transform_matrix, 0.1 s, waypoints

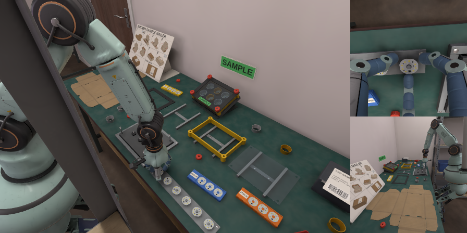R 331 -162 19, 1 0 -100, 35 94 0, 39, tips 0 -27 147, 24 14 147, -24 13 147. Base. Camera 204 -607 694, 32 69 -65, 89 -46 -4
matrix: -0.938 0.347 0.007 0.331 0.347 0.938 -0.001 -0.162 -0.007 0.001 -1.000 0.019; gripper: 0.039; thumb: 0.000 -0.027 0.147; index: 0.024 0.014 0.147; middle: -0.024 0.013 0.147
base: 0.000 0.000 0.000

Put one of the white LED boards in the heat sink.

matrix: -0.941 0.339 0.008 0.332 0.339 0.941 -0.008 -0.162 -0.010 -0.004 -1.000 0.019; gripper: 0.033; thumb: 0.000 -0.022 0.147; index: 0.019 0.012 0.147; middle: -0.019 0.010 0.147
